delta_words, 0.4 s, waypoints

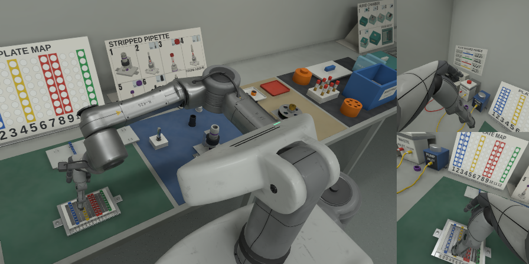R -261 687 514, -22 94 -26, -50 12 86, 65, tips 10 -4 134, 17 106 135, 7 47 80, -11 43 71. L -423 374 373, -28 62 73, 95 31 9, 104, tips 9 10 133, 25 -112 135, 6 -113 135, -11 -113 131. Base. Camera 765, 7 65 76, 99 -11 0

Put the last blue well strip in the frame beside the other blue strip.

R left 52 down 1 away 145 tipaway 1 tipleft 7 open 1t500499500i500500500m500500500r500500500 L near 1 tipaway 0 B500500500
